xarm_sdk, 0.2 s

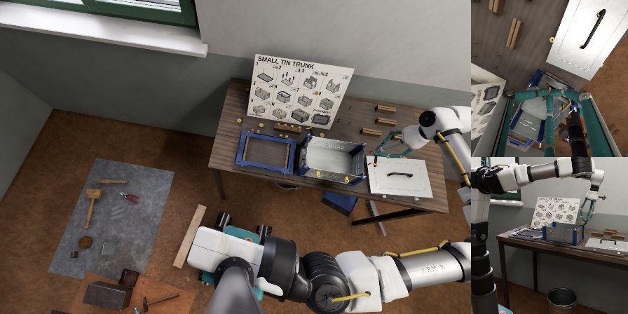R 555 -443 171, -1 21 -98, -100 -8 0, 1, tips 0 -9 199, 4 4 199, -5 3 199. Base. Camera 43 5 1050, 34 11 -93, 29 -96 -1
arm.set_servo_cartesian([554.5, -442.9, 170.9, -179.7, 12.2, -85.2])
arm.set_gripper_position(3)
arm.move_thumb(0.0, -9.4, 198.6)
arm.move_index(3.6, 3.7, 198.7)
arm.move_middle(-4.7, 3.1, 199.0)
base.move(0.0, 0.0, 0.0)

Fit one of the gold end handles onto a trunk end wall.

arm.set_servo_cartesian([555.1, -442.3, 138.2, -179.8, 12.3, -84.2])
arm.set_gripper_position(34)
arm.move_thumb(0.0, 3.8, 193.7)
arm.move_index(-10.8, -6.4, 191.2)
arm.move_middle(9.9, -8.5, 191.8)
